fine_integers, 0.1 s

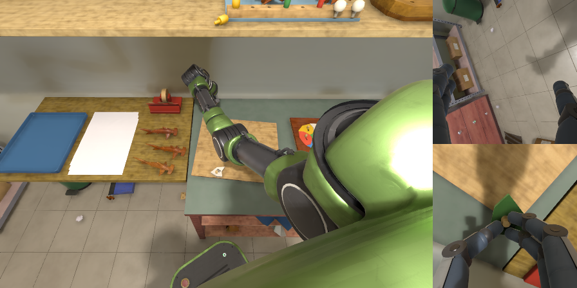R 705 -380 99, 0 0 -100, -6 100 0, 3, tips 0 -11 146, 12 12 147, -12 7 146. L 189 526 2, 59 14 -80, -72 -36 -60, 126, tips 0 75 145, 12 -74 147, -12 -74 147. Base. Head -32 56. Camera 94 -37 819, 47 -30 -83, -53 -85 0
70530,-37960,9924,1001,-31370,35,296,0,-1062,14565,1152,1231,14744,-1152,656,14592,18851,52608,213,-21815,14249,-6090,12610,0,7518,14543,1152,-7408,14653,-1151,-7408,14653,0,0,0,-5571,9767

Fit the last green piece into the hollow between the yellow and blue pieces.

70564,-37903,12621,1000,-31346,28,0,0,-833,14474,1151,799,14609,-1151,643,14583,18850,52607,210,-21807,14245,-6099,12610,0,7520,14542,1152,-7410,14652,-1151,-7410,14652,4,8,2,-5569,9767
